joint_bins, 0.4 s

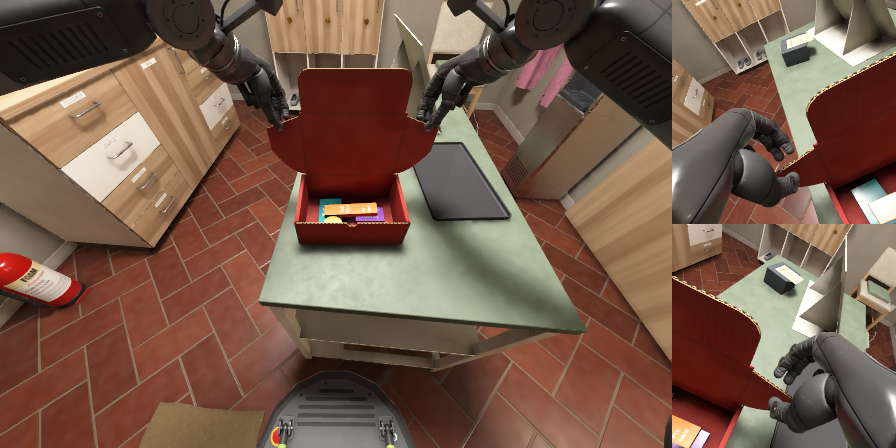R joints 112 45 -76 90 80 -76 52, 612 -181 220, 0 26 -97, 100 0 0, 23, tips 16 29 124, 24 67 125, 6 66 125, -10 40 66, -21 39 59. L joints 130 37 -103 90 91 -62 61, 613 117 221, 0 -26 -97, -100 0 0, 21, tips 15 -30 124, 24 -67 125, 6 -66 125, -10 -41 65, -21 -39 59. Torso joints 170. Base. Head 0 41. Camera 169 0 443, 62 0 -78, 1 -100 0

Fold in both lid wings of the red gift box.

127 128 128 129 127 129 129 28 128 132 127 128 126 128 128 125 128 128 128 128 128 128 127 130 128 123 129 129 132 130 59 128 129 129 128 129 128 128 128 128 128 128 129 128 128 129 128 128 128 128 128 128
